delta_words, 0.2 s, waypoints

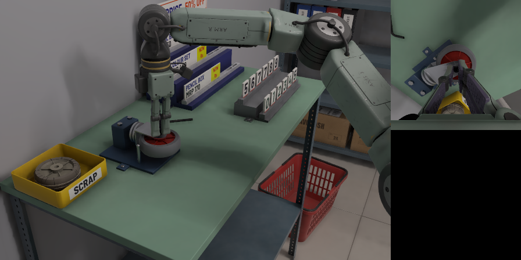R -87 463 862, 0 100 0, 41 0 -91, 10. Base. Camera 559, 0 48 88, 100 0 0

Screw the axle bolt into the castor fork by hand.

R right 1 near 1 cw 1 close 3 B500500500
